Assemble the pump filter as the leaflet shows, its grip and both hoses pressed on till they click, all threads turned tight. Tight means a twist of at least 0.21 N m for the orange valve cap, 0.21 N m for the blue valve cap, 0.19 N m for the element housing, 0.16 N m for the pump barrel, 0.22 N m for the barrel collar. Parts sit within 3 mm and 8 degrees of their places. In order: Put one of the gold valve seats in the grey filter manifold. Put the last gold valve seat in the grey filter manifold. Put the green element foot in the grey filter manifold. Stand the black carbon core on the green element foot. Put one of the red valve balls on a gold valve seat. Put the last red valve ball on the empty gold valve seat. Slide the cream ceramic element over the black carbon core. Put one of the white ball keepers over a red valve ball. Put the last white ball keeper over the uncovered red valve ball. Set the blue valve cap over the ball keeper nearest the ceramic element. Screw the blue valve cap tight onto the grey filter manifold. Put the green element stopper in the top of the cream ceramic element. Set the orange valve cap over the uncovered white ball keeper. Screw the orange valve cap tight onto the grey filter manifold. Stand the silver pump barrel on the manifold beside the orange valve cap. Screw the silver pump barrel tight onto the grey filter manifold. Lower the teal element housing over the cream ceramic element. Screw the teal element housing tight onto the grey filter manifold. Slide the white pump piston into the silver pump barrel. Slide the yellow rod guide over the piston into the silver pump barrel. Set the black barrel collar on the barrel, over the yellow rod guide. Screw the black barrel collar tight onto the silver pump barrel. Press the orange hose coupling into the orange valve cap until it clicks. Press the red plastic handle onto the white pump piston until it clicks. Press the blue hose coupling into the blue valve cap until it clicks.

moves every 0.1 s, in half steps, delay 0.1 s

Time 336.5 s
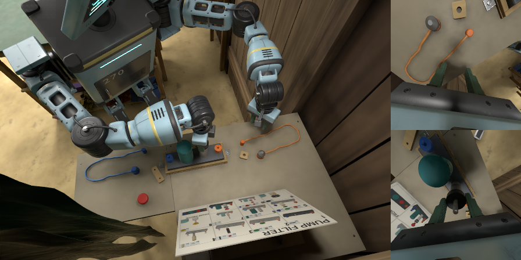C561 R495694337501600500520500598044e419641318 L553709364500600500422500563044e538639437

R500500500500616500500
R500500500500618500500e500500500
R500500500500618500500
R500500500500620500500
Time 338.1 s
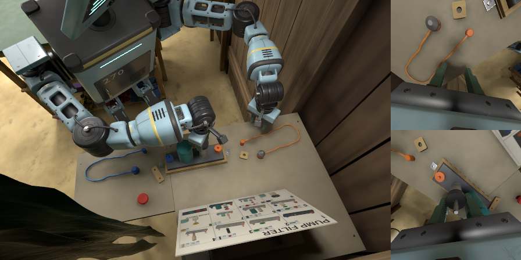C561 R495694337500600501445500417044e420642319 L553709364500600500422500563044e538639437

R500500500500620500500e500502500
R500500500500618500500
R498500501498618501500
R498500501498618501500e501500502
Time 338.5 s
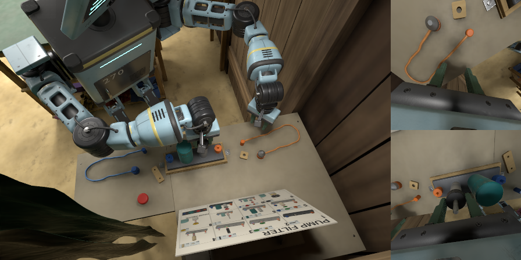C561 R495694337500600501401500490044e420642319 L553709364500600500422500563044e538639437

R500500500500618500500
R500500500500612500510
R500500500500570500509
R500500500500516500500
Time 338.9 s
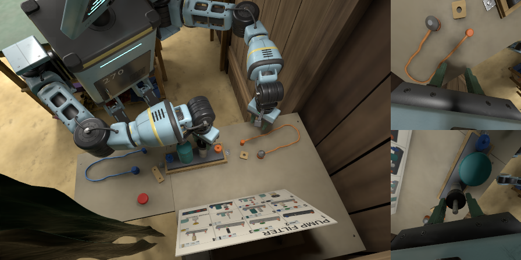C561 R495694337500600500425500566053e420643319 L553709364500600500422500563044e538639437

R500502500500454500500e499492498
R500500500500406500500
R500498500500386500500
R500500500500384500500
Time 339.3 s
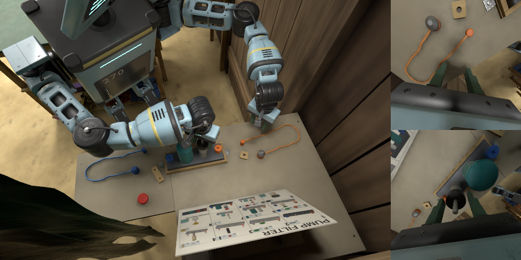C561 R495694337500600500404500529053e420643319 L553709364500600500422500563044e538639437

R500500500498384501500e501494502
R500500500500382503500
R500500500501382502500
R498502501501382502500e499496498
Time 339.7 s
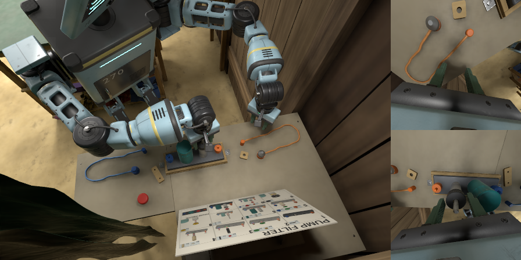C561 R495694337500600500416500445053e420642319 L553709364500600500422500563044e538639437

R500498500500382500500
R500498500500382500500
R500500500500384500500
R500502500498384501500e500494500
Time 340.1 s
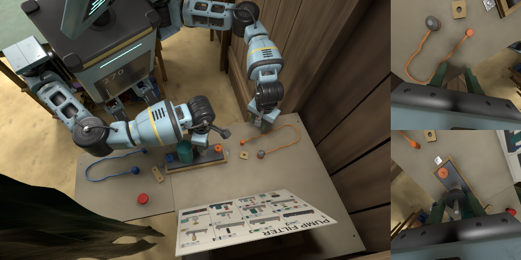C561 R495694337500600500489500401053e420642319 L553709364500600500422500563044e538639437

R500500500498382501500
R500500500500382500500
R500500500501384502500e500496500
R502500499500384503500
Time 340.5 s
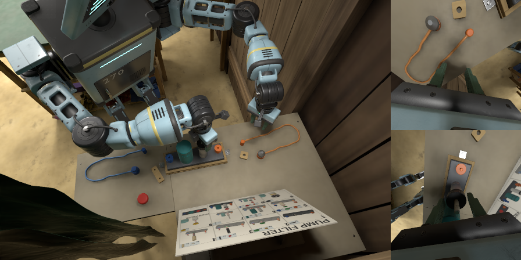C561 R495695337500600500569500428053e420641319 L553709364500600500422500563044e538639437

R502500499500382500500
R500500500500382500500
R500500500500382500500e499494498
R500500500500382500500
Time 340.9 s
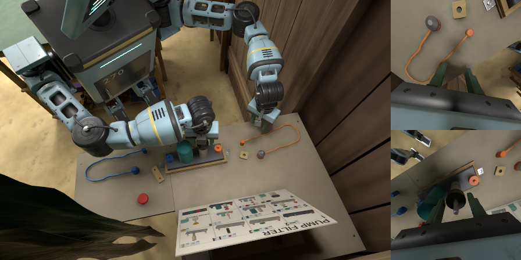C561 R495694337500600500600500507053e420641319 L553709364500600500422500563044e538639437

R500500500500384500500
R500500500498384501500
R500500500498382501500e501496502
R500500500501392502483
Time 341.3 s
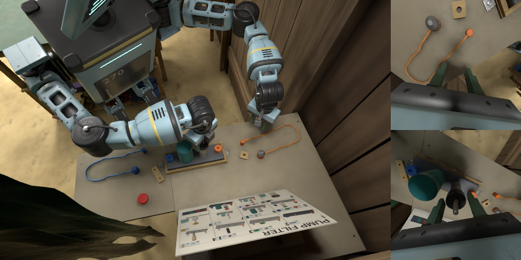C561 R495695337500600500559500581053e419641319 L553709364500600500422500563044e538639437

R500500500501432502500
R500502500500476500500
hold
hold
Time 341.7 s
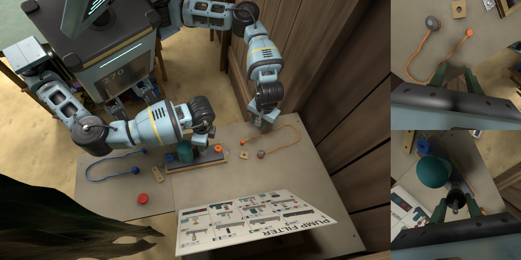C561 R495694337500600500522500598044e420641319 L553709364500600500422500563044e538639437

R500500500500502500492
hold
R500500500500500500500
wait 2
R500500500500544500500
R500502500500588500500e500496500
R500502500500606500500
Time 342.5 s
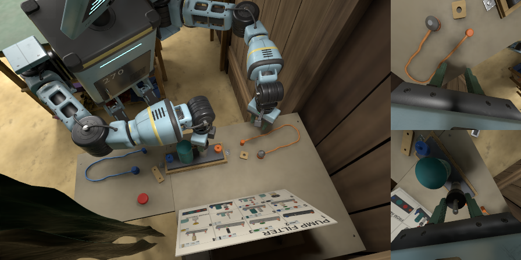C561 R495694337500600500534500594044e420641319 L553709364500600500422500563044e538639437

R500502500499608498500
R500502500499606498500
R500502500500606500500e501498502
R500502500502608499500
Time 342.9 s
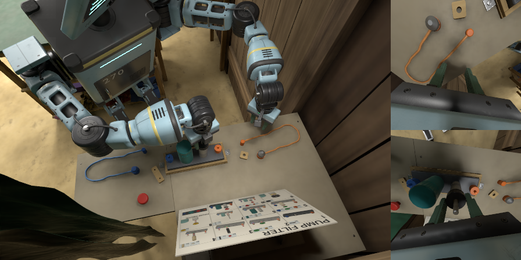C561 R495694337500600500591500542044e420641319 L553709364500600500422500563044e538639437

R500502500500608497500
R500502500499606498500
R500502500499606498500e500498500
R500502500500608497500
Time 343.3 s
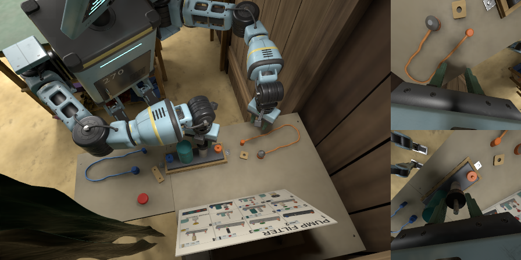C561 R495695337500600500593500464044e420641319 L553709364500600500422500563044e538639437

R500502500500608497500
R500502500499606498500e499500498
R500502500499606498500
R500502500499608498500
